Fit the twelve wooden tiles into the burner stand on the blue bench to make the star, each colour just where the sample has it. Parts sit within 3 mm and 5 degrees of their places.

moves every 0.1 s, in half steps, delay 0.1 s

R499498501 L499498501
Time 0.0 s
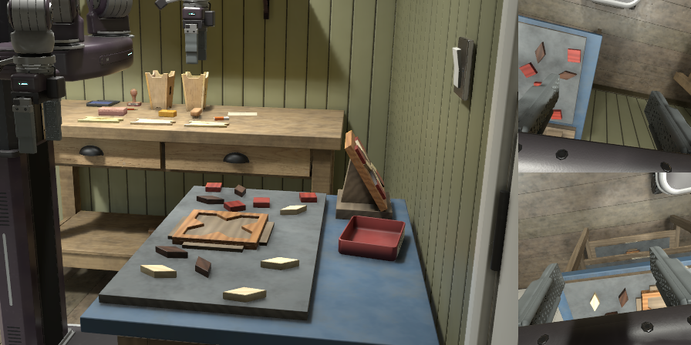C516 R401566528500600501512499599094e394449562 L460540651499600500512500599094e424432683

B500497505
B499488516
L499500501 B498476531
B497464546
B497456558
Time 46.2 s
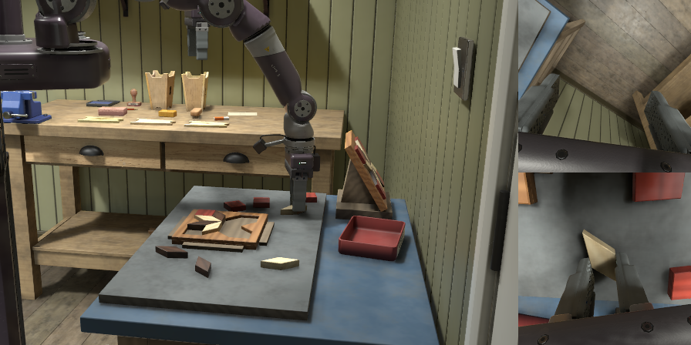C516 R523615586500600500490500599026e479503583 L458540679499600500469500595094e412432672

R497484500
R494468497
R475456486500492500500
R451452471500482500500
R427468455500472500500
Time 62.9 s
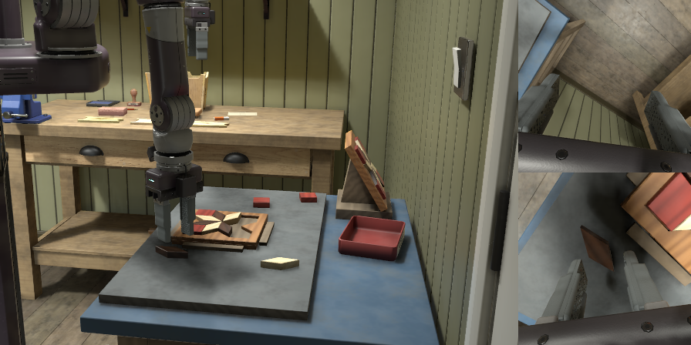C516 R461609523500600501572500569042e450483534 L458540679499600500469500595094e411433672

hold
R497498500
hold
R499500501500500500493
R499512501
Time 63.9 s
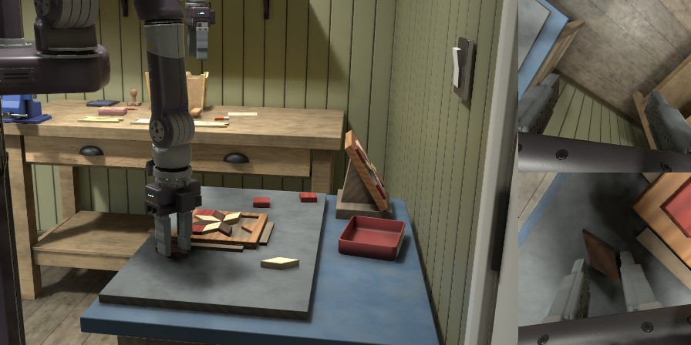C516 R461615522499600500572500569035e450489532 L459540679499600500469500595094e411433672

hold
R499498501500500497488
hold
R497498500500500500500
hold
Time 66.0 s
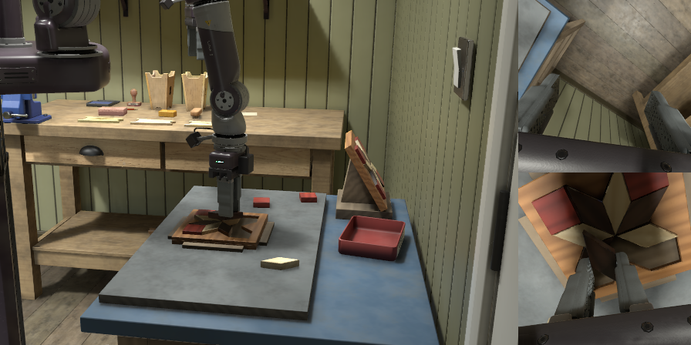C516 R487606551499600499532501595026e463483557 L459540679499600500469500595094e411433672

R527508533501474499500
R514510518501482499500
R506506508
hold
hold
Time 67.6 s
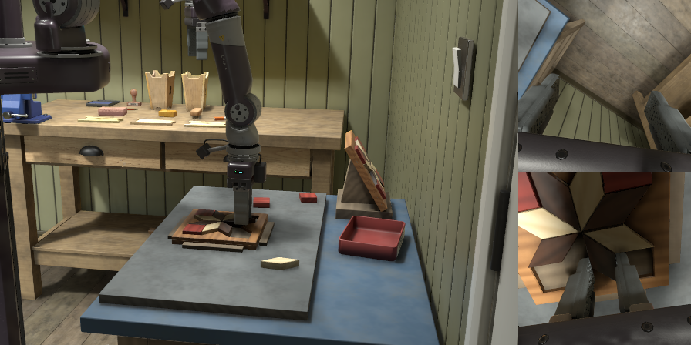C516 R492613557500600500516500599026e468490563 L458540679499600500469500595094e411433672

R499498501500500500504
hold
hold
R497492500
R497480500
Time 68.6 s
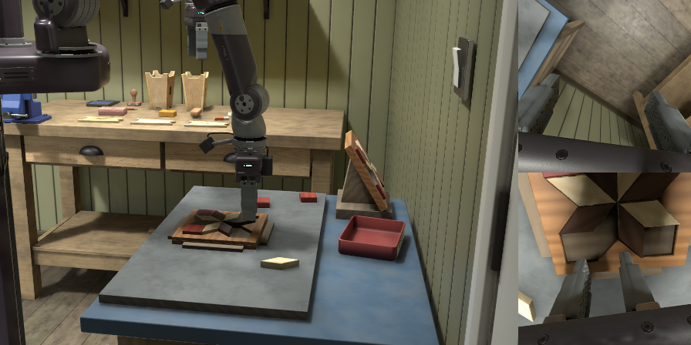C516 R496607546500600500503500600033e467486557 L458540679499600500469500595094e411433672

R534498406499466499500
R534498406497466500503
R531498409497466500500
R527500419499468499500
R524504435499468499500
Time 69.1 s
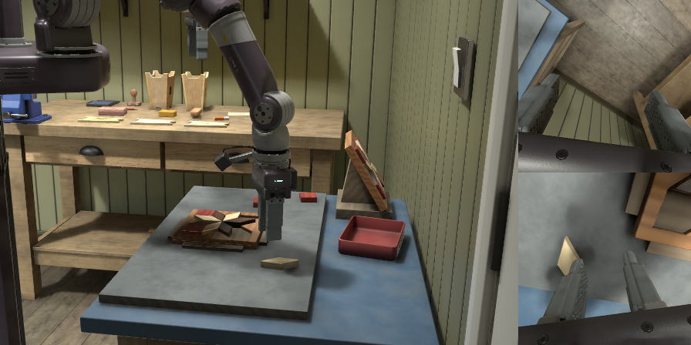C516 R506607521499600501472499596040e467495543 L458540679499600500469500595094e411433672

R516506453499470499500
R507510474499478499500
R504508490497486500503
hold
R499498501499500499500
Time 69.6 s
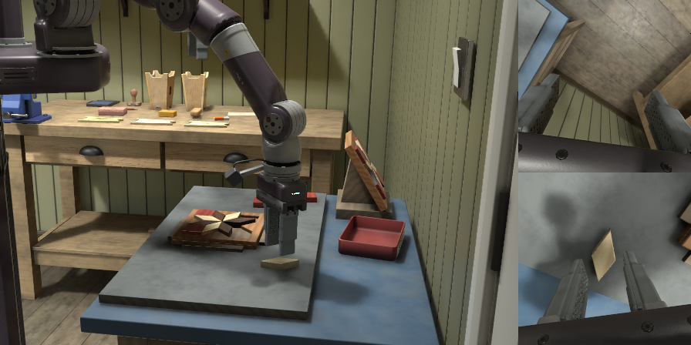C516 R509609512499600500452499588043e467503537 L458540679499600500469500595094e411433672

hold
hold
hold
hold
R499512501500500500492
R497524500
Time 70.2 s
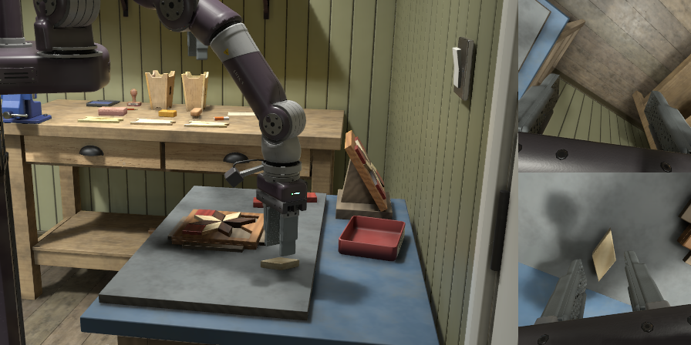C516 R510610512500600500453500588043e467503538 L458540679499600500469500595094e411433672

R497524500
R499516501
R499508501
hold
hold
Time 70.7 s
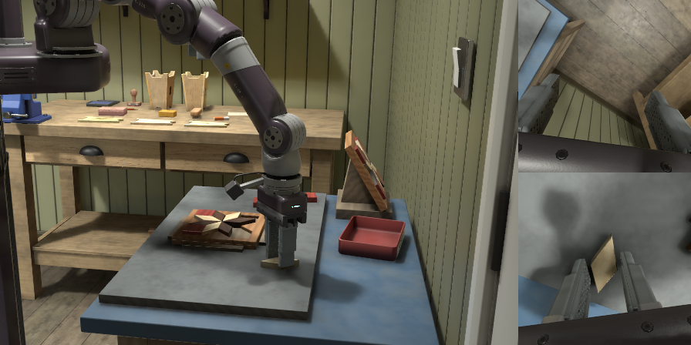C516 R510615511499600500453500588035e467509537 L458540679499600500469500595094e411433672

R497496500500500497487
hold
R499498501500500500500
hold
hold
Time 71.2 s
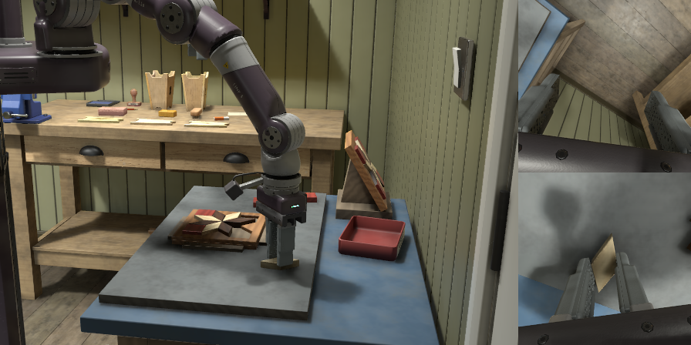C516 R510615511500600500453500588026e467509537 L458540679499600500469500595094e411433672

hold
R497486500
R496474504500502500500
R488460519500510500500
R478452536500518500500
R467464560501524501500
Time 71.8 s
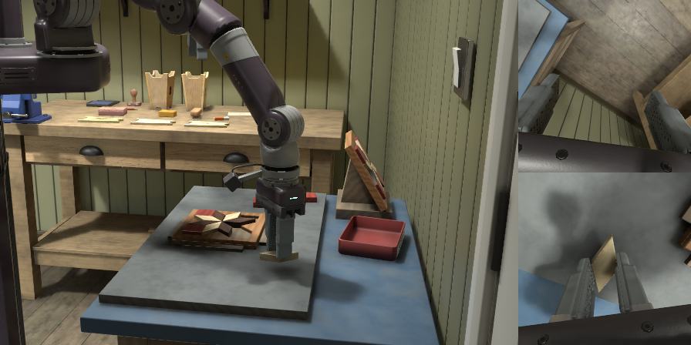C516 R509610513500600500456500590026e467502538 L459540679499600500469500595094e411433672

R457482580501530501500
R453494587501534501500
R453496587501534501500
R453498584501532501500
R455500578500532500500
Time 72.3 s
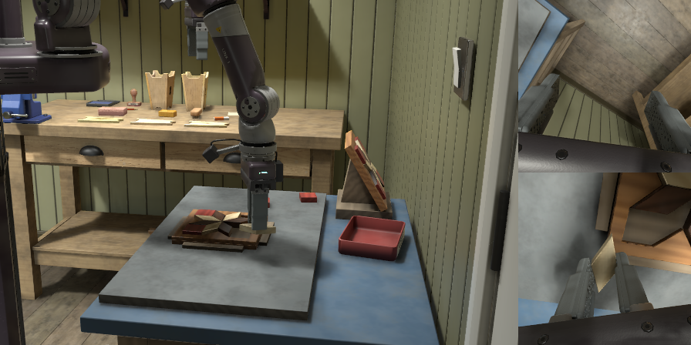C516 R498606533500600499483500598026e466488548 L458540679499600500469500595094e411433672

R462502568500534500500
R470504554503532500500
R479508535503524500500
R488510519500518500500
R493506507
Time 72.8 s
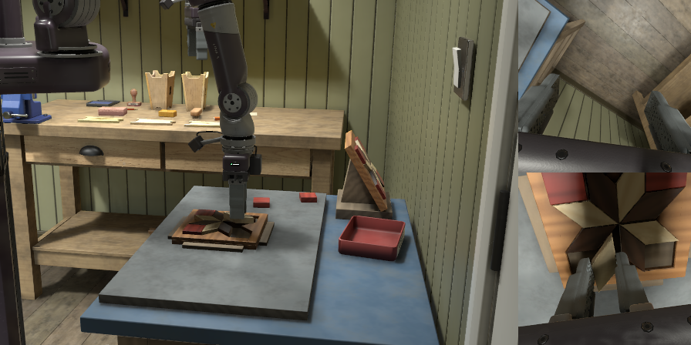C516 R490607549500600500511500599026e465484557 L458540679499600500469500595094e411433672

hold
hold
R499502501501500499500
R499508501
R499512501
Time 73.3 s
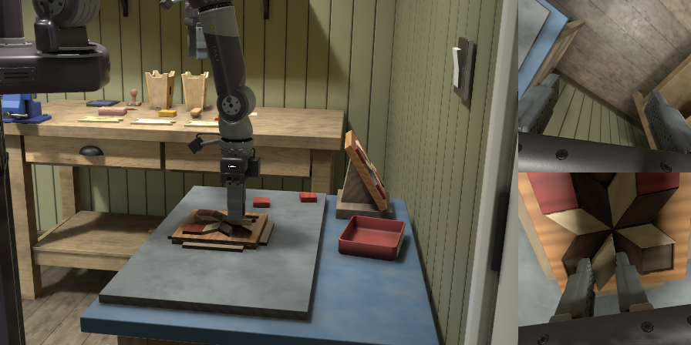C516 R489608550500600500515500599026e466485558 L458540679499600500469500595094e411433672

R499512501
R499510501
R499506501
hold
hold
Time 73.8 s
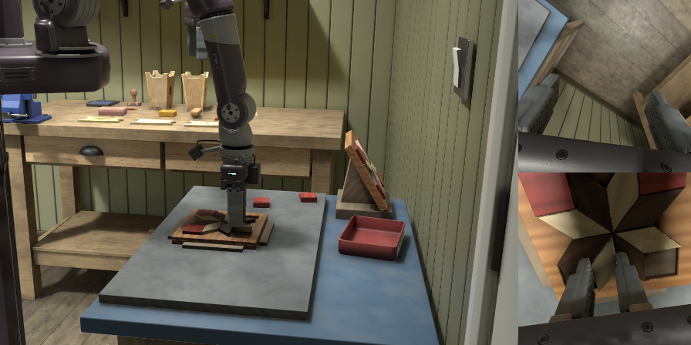C516 R489612551500600500515500599026e466489557 L458540679499600500469500595094e411433672

R497498500
hold
R497498500500500500510
R497498500500500500504
hold
hold
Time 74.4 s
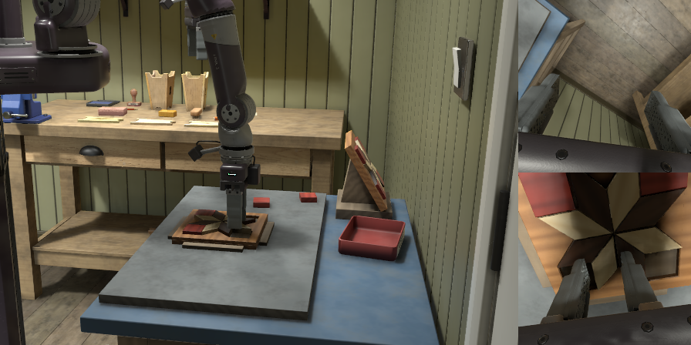C516 R489612550500600500515500599030e466489557 L458540679499600500469500595094e411433672

R499496501
R497486503
R499476510500500500505
R509474535500498500500
R514480564500496500505
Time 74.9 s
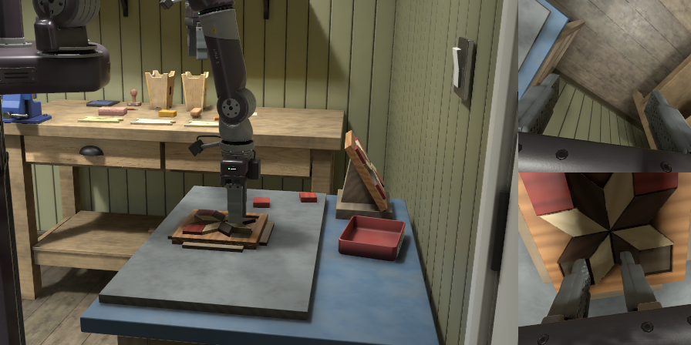C516 R490609552500600500515500599035e466486558 L458540679499600500469500595094e411433672

R521488584500496500500
R524496595500494500504
R524498601500492500500
R524498601503492500505
R524498598503494500500
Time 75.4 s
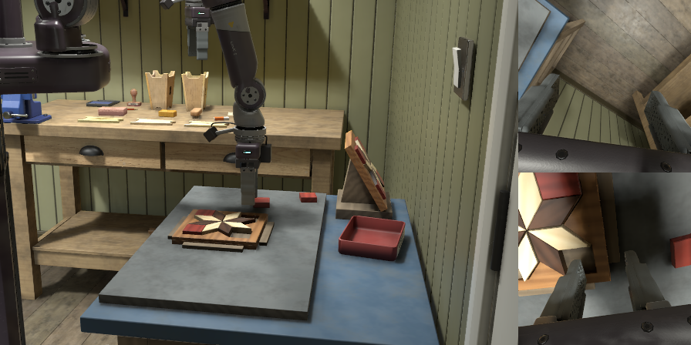C516 R496607576500600499509501600049e469485575 L459540679499600500469500595094e411433672

R521500592501494499505
R519502583501492499500
R516506566503492500500
R510510539503494500500
R507512520
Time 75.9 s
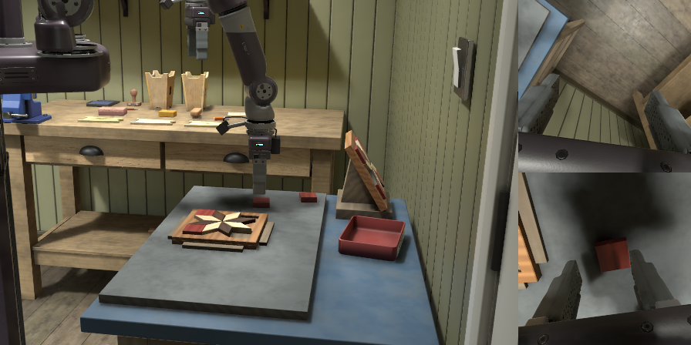C516 R502608598500600500503500600054e470488590 L458540680499600500469500595094e411433672

hold
R499500501500500500500
hold
hold
R499512499500500500492
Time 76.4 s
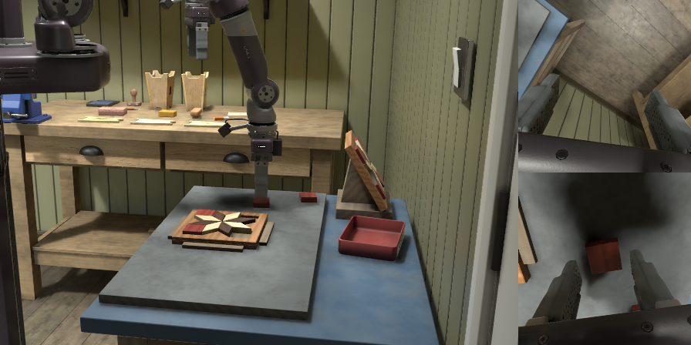C516 R502610599500600500502500600054e470490592 L458540679499600500469500595094e411433672

R499524499
R499524499
R500518500
R497510500
hold
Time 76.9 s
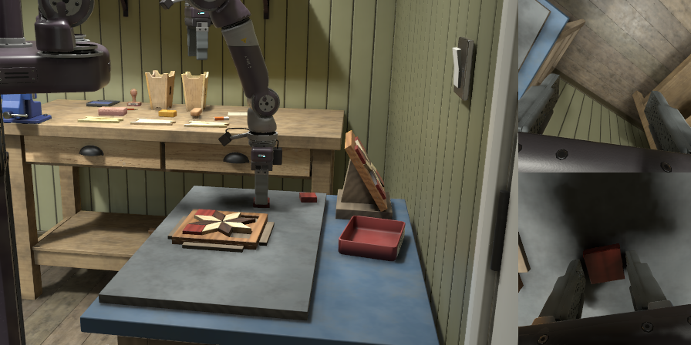C516 R502615599499600500502500600046e471495592 L458540679499600500469500595094e411433672

hold
R499498499501500499488
hold
hold
R499498501
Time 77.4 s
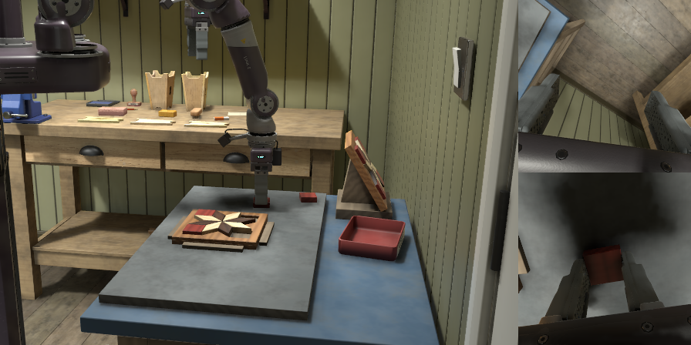C516 R502615599500600500502500600038e471496592 L458540679499600500469500595094e411433672

R499498501500500500496
hold
hold
R497486500
R497472497
R495458479500502500500
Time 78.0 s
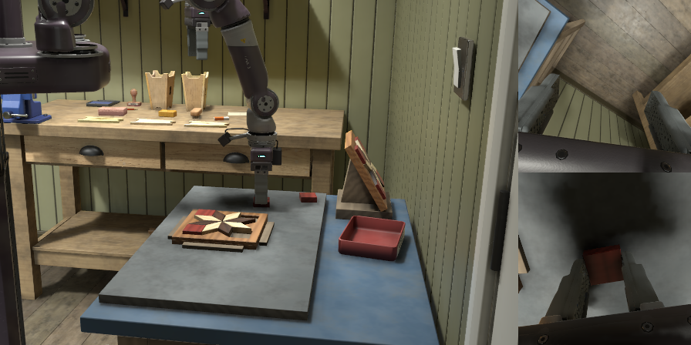C516 R502614599500600500502500600038e471495592 L458540679499600500469500595094e411433672

R488452457500504500500e486458471
R481468431499506501500
R479486410499508501500
R480496406499510501500
R479500410497510500500
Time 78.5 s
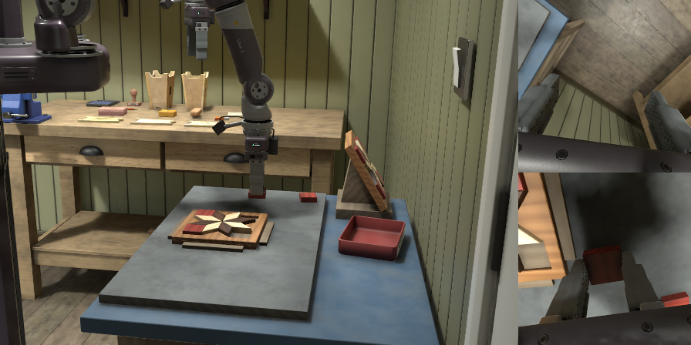C516 R499606585500600501506499600038e469485582 L458540679499600500469500595094e411433672

R482502422499508499500
R483504438499508499500
R488508462497506500500
R492510479499504501500
R497506492
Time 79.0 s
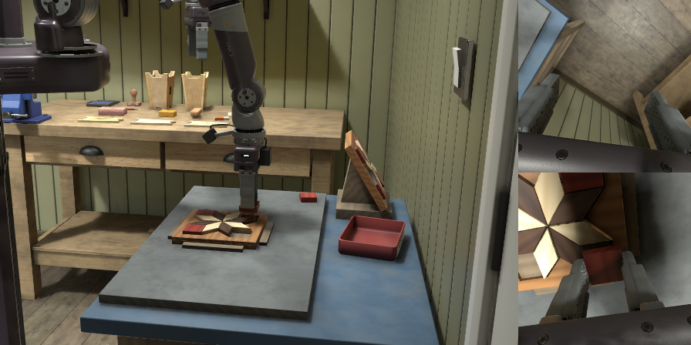C516 R495607566500600500514500599038e468485569 L458540679499600500469500595094e411433672

hold
hold
hold
R497502500
R497508500500502500500
R497512500
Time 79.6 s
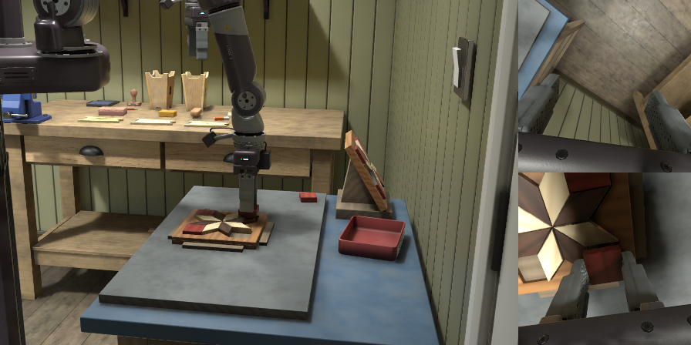C516 R495608565500600500515500599038e468487568 L458540679499600500469500595094e411433672

R496512502
R499510501
R499506501
hold
hold
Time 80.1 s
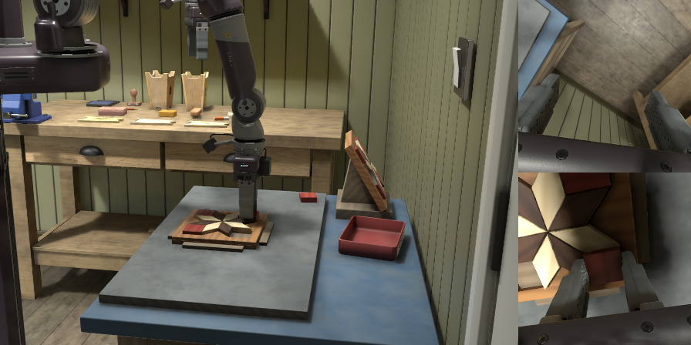C516 R495612565499600500516500599038e469490568 L458540679499600500469500595094e411433672

hold
R497498500501500499510
R497498500501500499504
hold
hold
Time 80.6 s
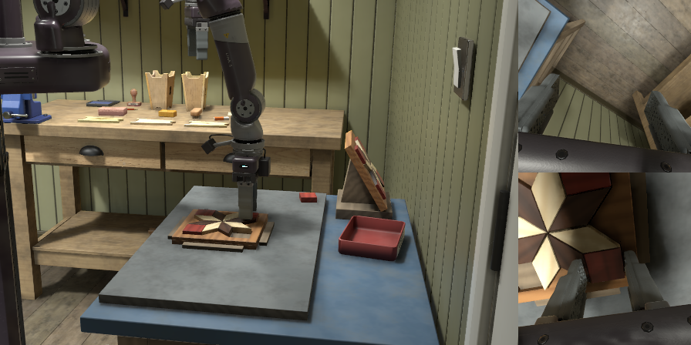C516 R495612565500600501516499599042e469489568 L458540679499600500469500595094e411433672

R500490503
R502478504
R514474521499498499500
R536480549500496500500
R554488571499492501505
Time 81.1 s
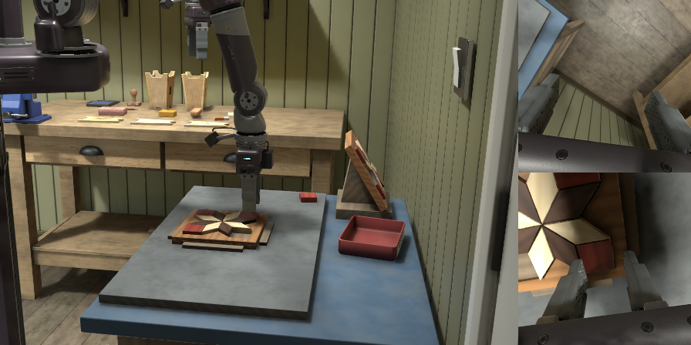C516 R497608568500600500515500599042e468487570 L458540679499600500469500595094e411433672

R565494583500490500500
R566496588501490499500
R566498588501490499500
R565498586500490500505
R565498586501490499500
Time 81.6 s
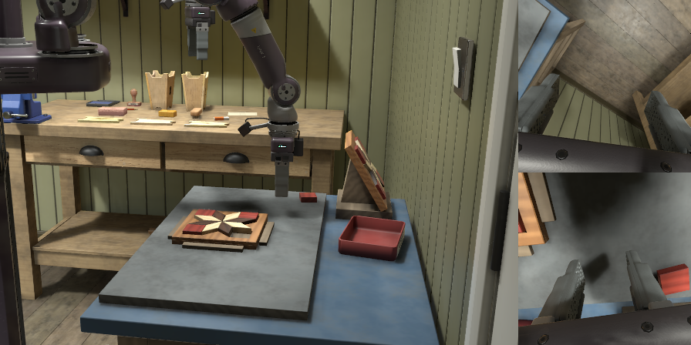C516 R516607591500600499506501600052e473493585 L458540679499600500469500595094e411433672

R560500579501488499500
R553502567501488499500
R538508548501490499500
R523512529501494499500
R509510514501496499503
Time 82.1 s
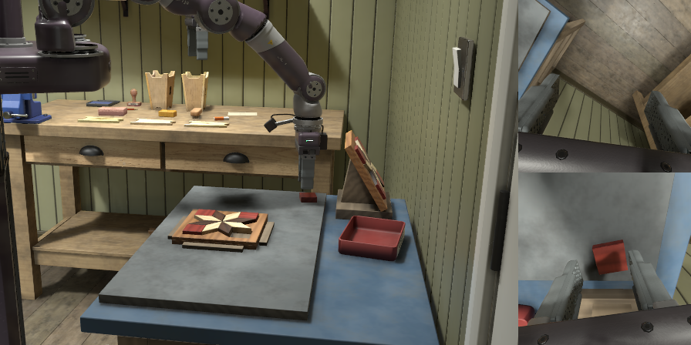C516 R529609609499600499496501600052e476507595 L458540680499600500469500595094e411432672

hold
hold
hold
hold
hold
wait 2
